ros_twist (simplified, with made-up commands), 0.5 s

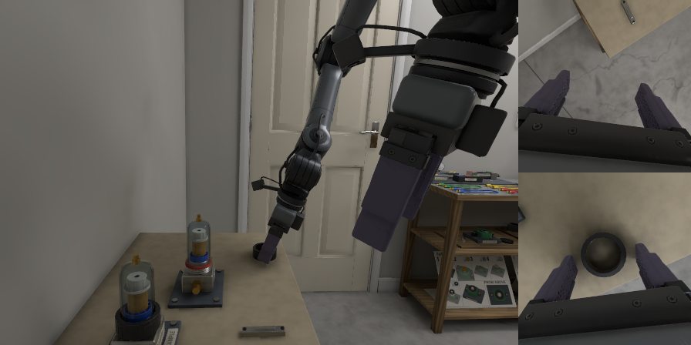R 261 -310 22, 33 -10 -94, -29 -96 0, 83. L 202 116 253, 19 -17 -97, -67 -74 0, 94. Base. Camera 353 384 344, -9 -98 -19, -100 8 4

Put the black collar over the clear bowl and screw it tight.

right_twist: {linear: {x: 0.000, y: 0.000, z: 0.002}, angular: {x: 0.00, y: 0.00, z: 0.00}}
right_gripper: {position: 0.049}
left_twist: {linear: {x: 0.000, y: 0.000, z: 0.000}, angular: {x: 0.00, y: 0.00, z: 0.00}}
left_gripper: {position: 0.094}
cmd_vel: {linear: {x: 0.000, y: 0.000}, angular: {z: 0.000}}
